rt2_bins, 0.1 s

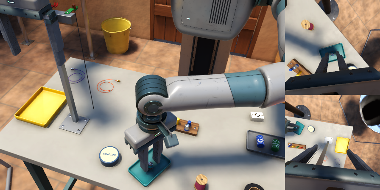R 605 -373 286, 0 0 -100, 0 -100 0, 128. L 660 -41 32, 0 0 -100, 83 -56 0, 32. Camera 1051 77 680, -68 -25 -69, -33 94 -1

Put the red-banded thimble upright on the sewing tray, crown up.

0 128 128 128 128 128 128 0 128 127 145 128 128 128 153
